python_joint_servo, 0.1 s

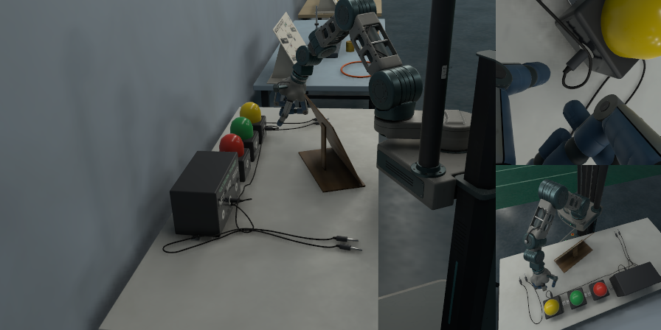R joints -60 52 39 95 -15 22 41, 646 296 94, 34 29 -89, 88 -44 19, 25, tips 0 -52 157, -24 0 99, 0 -7 143, -21 0 125. Torso joints 589. Base. Camera -1146 994 833, 86 -27 -44, -32 -94 -6
arm.servo_j([-1.043, 0.909, 0.684, 1.664, -0.267, 0.385, 0.709])
arm.gripper.move(0.025)
arm.move_thumb(0.000, -0.052, 0.157)
arm.move_index(-0.024, 0.000, 0.099)
arm.move_middle(0.000, -0.007, 0.143)
arm.move_ring(-0.021, 0.000, 0.125)
torso.move(0.589)
base.move(0.000, 0.000, 0.000)

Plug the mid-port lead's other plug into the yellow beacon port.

arm.servo_j([-0.924, 0.860, 0.761, 1.574, -0.435, 0.509, 0.752])
arm.move_middle(0.000, -0.007, 0.144)
arm.move_ring(-0.020, 0.000, 0.125)
